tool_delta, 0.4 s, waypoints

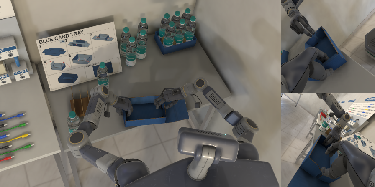R 218 1551 933, -38 93 -6, -91 -38 -14, 42, tips 15 19 124, 24 77 125, 6 76 125, -10 40 66, -21 39 59. L 21 1601 904, 4 100 1, -99 4 -10, 4, tips 16 -37 124, 23 -56 124, 7 -55 123, -10 -44 56, -22 -41 51. Base. Camera 1635, 6 84 54, 100 -7 0

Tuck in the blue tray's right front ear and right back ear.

R500496524529500500504t500496500i500500500m500501500r500500501l500500501 L500499501500501500496t501475489i498512495m499511494r500501501l500501502 B500500500
